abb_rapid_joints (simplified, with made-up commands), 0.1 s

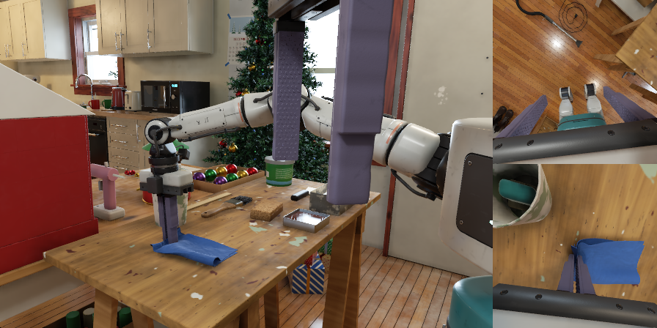R joints -63 132 23 44 -42 79 -70, 501 -577 15, -6 5 -100, -74 67 7, 5. L joints 148 5 -111 72 -31 98 -119, 373 -4 318, 0 0 -100, 0 -100 0, 128. Torso joints 212. Camera 475 271 375, -18 -96 -20, -98 18 2
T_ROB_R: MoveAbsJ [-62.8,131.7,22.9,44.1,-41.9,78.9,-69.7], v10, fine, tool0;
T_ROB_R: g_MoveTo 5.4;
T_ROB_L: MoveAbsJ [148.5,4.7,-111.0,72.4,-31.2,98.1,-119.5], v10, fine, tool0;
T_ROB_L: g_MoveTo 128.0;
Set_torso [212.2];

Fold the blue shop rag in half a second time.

T_ROB_R: MoveAbsJ [-50.7,128.4,17.6,59.4,-48.9,71.0,-61.9], v800, fine, tool0;
T_ROB_R: g_MoveTo 4.7;
T_ROB_L: MoveAbsJ [148.4,4.7,-111.0,72.3,-31.2,98.1,-119.5], v10, fine, tool0;
